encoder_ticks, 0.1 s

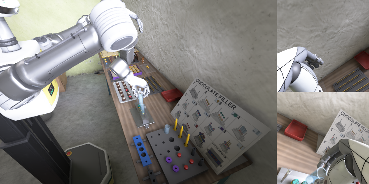R joints 113 39 -116 109 -112 62 -62, 582 -80 183, 0 0 -100, 96 -29 0, 22, tips 15 30 134, 26 68 135, 6 68 135, -11 46 60. L joints 80 65 -42 112 73 -97 60, 656 251 472, 0 0 -100, -100 0 0, 104, tips 9 10 133, 25 -112 135, 6 -113 135, -11 -113 131. Torso joints 743. Base. Camera 371 -698 697, 24 76 -60, 94 -33 -4
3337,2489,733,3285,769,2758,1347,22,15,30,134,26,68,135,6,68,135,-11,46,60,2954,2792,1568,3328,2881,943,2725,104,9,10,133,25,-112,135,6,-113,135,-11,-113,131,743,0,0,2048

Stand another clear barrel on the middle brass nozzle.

3309,2464,720,3278,730,2753,1386,7,15,43,130,25,63,133,6,61,132,-11,46,60,2953,2793,1568,3329,2881,944,2726,104,9,10,133,25,-112,135,6,-113,135,-11,-113,131,744,0,0,2048
